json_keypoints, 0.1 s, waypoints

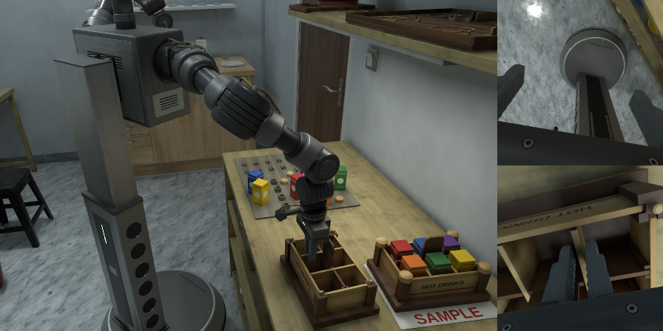R 62 -700 93, 0 0 -100, 58 82 0, 13. L 338 189 415, 0 0 -100, 0 -100 0, 110. Base. Camera -637 -1092 770, 67 58 -46, 65 -76 -2
{"right": {"points": [62.1, -700.3, 213.0, 52.7, -713.8, 93.0, 71.7, -687.1, 93.0]}, "left": {"points": [338.0, 188.7, 535.1, 337.9, 123.9, 415.0, 338.0, 253.9, 415.2]}, "base": [0.0, 0.0, 0.000]}

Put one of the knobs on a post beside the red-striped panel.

{"right": {"points": [66.0, -697.7, 260.6, 56.5, -710.6, 140.6, 75.3, -683.8, 140.6]}, "left": {"points": [338.1, 189.1, 534.2, 337.1, 124.1, 414.2, 339.1, 254.1, 414.2]}}
